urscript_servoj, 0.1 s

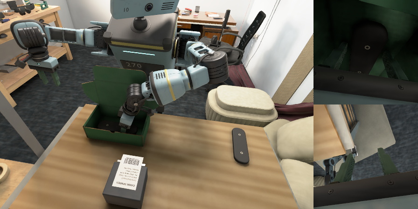R joints 140 70 -93 118 -77 103 -133, 420 -356 183, 0 -3 -100, 3 -100 3, 50. L joints 133 22 -114 100 106 -53 163, 491 19 41, 0 -30 -95, 100 3 -1, 75. Torso joints 381. Base. Camera 954 248 627, -74 -13 -66, -20 98 3
servoj([2.4481, 1.2235, -1.6227, 2.0519, -1.3394, 1.7995, -2.3298]) # right
rq_move(138) # right
servoj([2.3261, 0.3872, -1.9841, 1.7537, 1.8542, -0.9314, 2.8386]) # left
rq_move(80) # left
set_torso([0.381])
set_base([0.000, 0.000, 0.0000])

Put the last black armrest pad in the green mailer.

servoj([2.3458, 0.3932, -1.9600, 1.7445, 1.8828, -0.9651, 2.8236]) # left
set_base([0.000, 0.000, -0.0001])
